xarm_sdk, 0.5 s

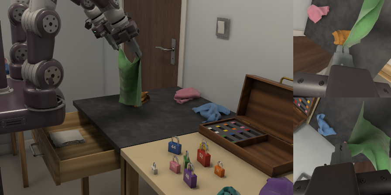R 447 -99 1114, 51 -8 -86, -69 56 -46, 3. L 438 99 1113, 52 -12 -85, -84 -25 -48, 2. Base. Camera -138 -1276 1363, 45 84 -31, 88 -47 2
right.set_servo_cartesian([446.6, -99.3, 1113.7, -151.6, 13.3, -121.8])
right.set_gripper_position(26)
left.set_servo_cartesian([438.0, 99.3, 1112.9, -150.5, -13.5, -81.0])
left.set_gripper_position(17)
base.move(0.0, 0.0, 0.0)

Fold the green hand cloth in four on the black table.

right.set_servo_cartesian([443.2, -105.0, 1111.5, -162.4, 24.0, -134.5])
right.set_gripper_position(41)
left.set_servo_cartesian([435.1, 101.5, 1110.4, -149.8, -10.4, -84.0])
left.set_gripper_position(34)
base.move(-0.3, -0.1, 0.0)
